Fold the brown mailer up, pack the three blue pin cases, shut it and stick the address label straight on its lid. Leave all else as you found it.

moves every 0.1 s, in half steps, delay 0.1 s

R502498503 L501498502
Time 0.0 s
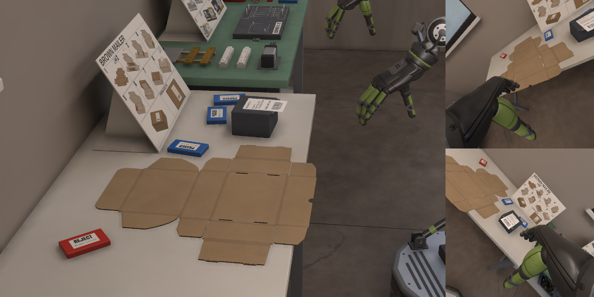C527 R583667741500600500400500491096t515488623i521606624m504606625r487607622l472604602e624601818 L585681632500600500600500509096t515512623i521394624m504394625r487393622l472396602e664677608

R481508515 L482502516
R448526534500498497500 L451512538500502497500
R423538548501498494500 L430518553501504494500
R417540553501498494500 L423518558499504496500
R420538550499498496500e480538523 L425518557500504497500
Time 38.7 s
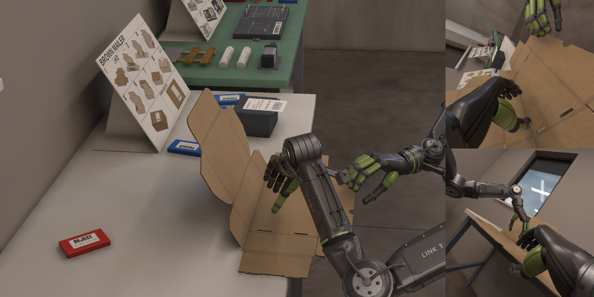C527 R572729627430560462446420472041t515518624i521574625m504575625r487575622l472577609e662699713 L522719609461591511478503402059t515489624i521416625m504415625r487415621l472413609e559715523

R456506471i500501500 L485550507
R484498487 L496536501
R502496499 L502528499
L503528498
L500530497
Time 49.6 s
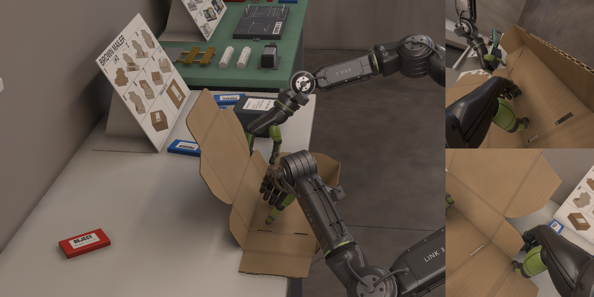C527 R518727670498596473401496491031t514524624i521570625m504570626r487569622l472572610e615665692 L520729611460591513478504402055t510486624i519417625m504416625r487415621l472413609e561720524

R555472479498488501500t503533489i499481495m500489497r500495500l500495500e544466527
R546472468500484503500t503524490e536474520
R531478468505478509500t499482505i501506502m500503501r500501500l501501500e525490516
R519486472508472514500t498475508m500506502e518502514
R514492476511472514500t498480506i501509502m500505502r500502500
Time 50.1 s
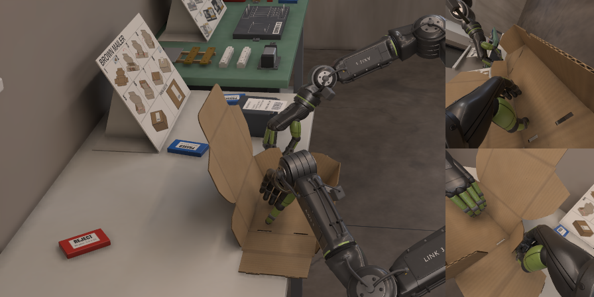C527 R530721665499596473402493480000t517549616i520559623m504561623r487565622l472567610e626656698 L520729611460591513478504403055t511487624i519417625m504416625r487415621l472413609e561720524

R513492474514472514500i500504501
R512490470517472512500i500502501
R511492466519472508500
R503494459519470505500
R495498455517470502500i500499500
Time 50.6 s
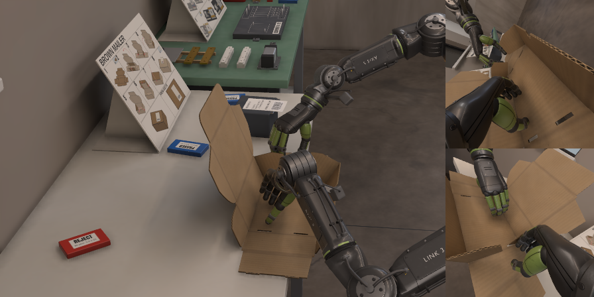C527 R535719657492599487414486452027t515526624i521570626m504567625r487568622l473570610e627655699 L520729611460591513478504403055t511487624i519417625m504416625r487415621l472413609e561720524

R484502454512468499500
R475506456506468498500i500499499
R465512456502474499500i500499499
R462516461500484500500
R474512477500492500500i500499500
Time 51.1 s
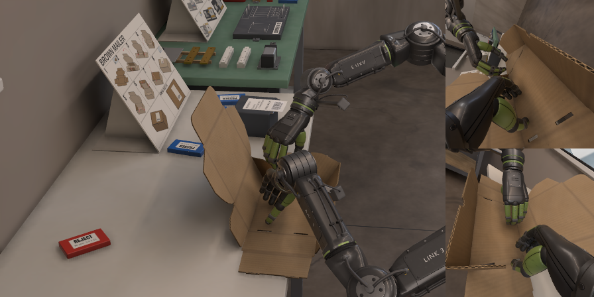C527 R530720645494600494431491428027t515526624i521568625m504567625r487568622l473570610e617660692 L520729611460591513478504402055t511487624i519417625m504416625r487415621l472413609e561720524

R495502497500500500500
R519490521500508500500r500501500
R534486537500514500500
R534488540498522501500
R524494537496526501500
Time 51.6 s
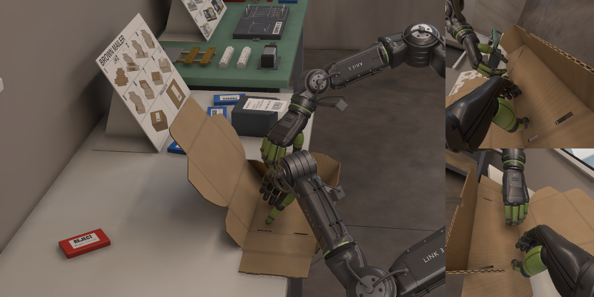C527 R530720645494600494430491429026t515526624i521567625m504567625r487568622l473570610e618659693 L520729611460591513478504403055t511486624i519417625m504416625r487415621l472413609e561720524

R511498537492526499500
R504500538489526499500
R497504535485526497500
R496504537485522497500
R505500542490512497500
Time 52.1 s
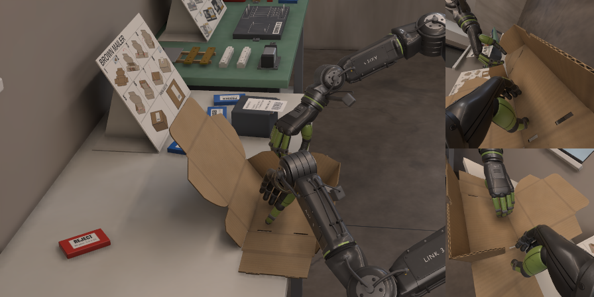C527 R535719655491599489416487448026t515526624i521567625m504567625r487568622l473570610e627656699 L520729611460591513478504403055t511486624i519417625m504416625r487415621l472413609e561720524

R516492549
R520488551
R519488546
R510492528
hold
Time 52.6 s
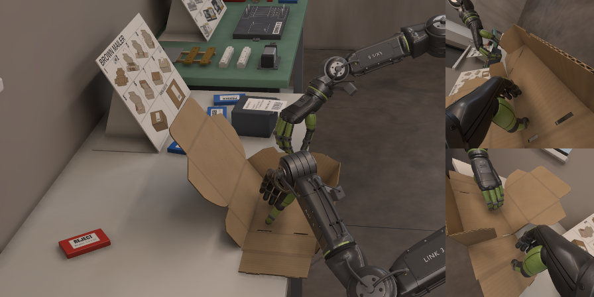C527 R539717669492598483412485456026t515526624i521567625m504567625r487568622l473570610e635658704 L520729611460591513478504403055t511487624i519417625m504416625r487415621l472413609e561720524

hold
hold
hold
R500486487507488505500t500492500i500508500m500508500r500508500l500508500 L499482496
R502470473513476510500t500483500i500517500m500516500r500515500l500517500 L502436496
R504462466516472513500m500515500r500515500 L508396497t502503500
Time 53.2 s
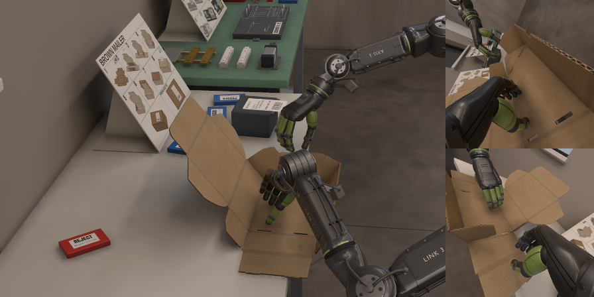C527 R539716669491598485414485452030t515524624i521569625m504569625r487570622l473572610e636658705 L520728611461591511478503402057t513488624i520416625m504416625r487415621l472413609e561719524

R508460465516470513500 L515390490502498499500
R510462467516470513500 L511414476505488493500
R508464468514470512500i500501500 L500448462510480487500
R504466466514470512500 L489478450515474483500
R500470462514470512500 L486496447516470482500
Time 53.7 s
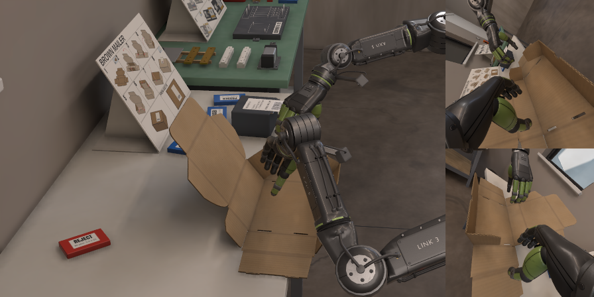C527 R540706661482598495432484428060t515509624i521584625m504584625r487585622l473587610e635655703 L521706606465593512486508401060t515491625i521416625m504416625r487415621l472413609e556709525

R494482454514470512500 L488504446516470482500
R486494447513472513500 L489506447515472483500
R480504439514472514500 L488506446515470480500
R476508437516470513500 L488506449515470480500
R475510436514470512500 L488506449516470482500
